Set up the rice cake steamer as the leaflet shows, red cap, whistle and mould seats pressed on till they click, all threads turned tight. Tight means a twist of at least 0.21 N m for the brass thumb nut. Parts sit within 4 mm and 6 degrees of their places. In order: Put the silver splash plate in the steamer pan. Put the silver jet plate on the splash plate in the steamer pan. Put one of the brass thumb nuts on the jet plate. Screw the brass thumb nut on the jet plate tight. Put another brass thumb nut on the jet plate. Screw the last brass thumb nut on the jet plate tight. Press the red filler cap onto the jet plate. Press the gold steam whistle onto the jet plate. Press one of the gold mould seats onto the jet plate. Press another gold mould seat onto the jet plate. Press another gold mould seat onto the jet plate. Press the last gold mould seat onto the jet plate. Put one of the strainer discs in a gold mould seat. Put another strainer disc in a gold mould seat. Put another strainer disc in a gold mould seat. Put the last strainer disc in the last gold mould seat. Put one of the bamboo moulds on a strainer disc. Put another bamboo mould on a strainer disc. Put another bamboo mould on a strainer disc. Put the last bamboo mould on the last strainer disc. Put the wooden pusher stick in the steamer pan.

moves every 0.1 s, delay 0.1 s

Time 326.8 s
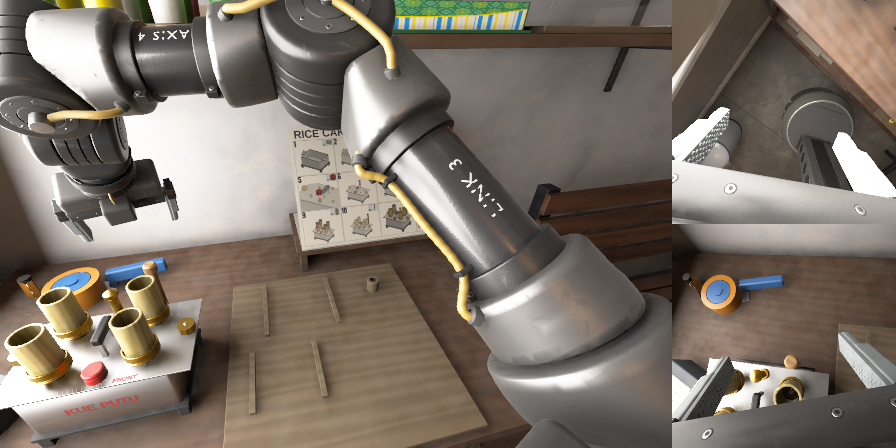C532 R418567356471583548585500553110e499504324 L376568234500600500576500565110e382491171 E466532

done
